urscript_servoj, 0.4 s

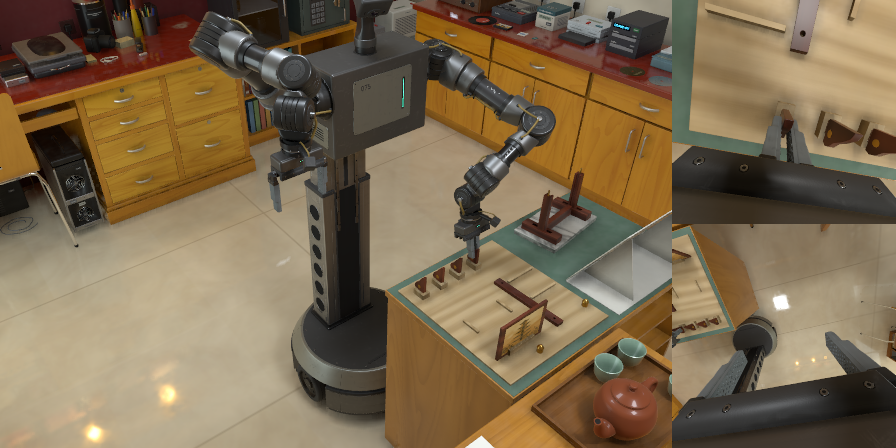R joints -15 138 18 107 -71 42 128, 421 -472 543, 0 0 -100, 0 -100 0, 110. L joints 71 20 -118 109 -61 -39 -5, 410 159 59, 21 0 -98, 0 -100 0, 9. Torso joints 850. Base. Camera 1448 -1067 1332, -67 45 -59, 58 82 -3
servoj([-0.2538, 2.4029, 0.3095, 1.8622, -1.2333, 0.7395, 2.2390]) # right
rq_move(0) # right
servoj([1.2423, 0.3573, -2.0658, 1.8952, -1.0568, -0.6891, -0.0834]) # left
rq_move(234) # left
set_torso([0.850])
set_base([0.000, 0.000, 0.0000])

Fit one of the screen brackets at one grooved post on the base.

servoj([-0.2532, 2.4030, 0.3116, 1.8659, -1.2329, 0.7385, 2.2433]) # right
servoj([1.3019, 0.4079, -2.0662, 1.9926, -1.0981, -0.6744, -0.0349]) # left
rq_move(254) # left
set_base([0.000, 0.000, 0.0003])
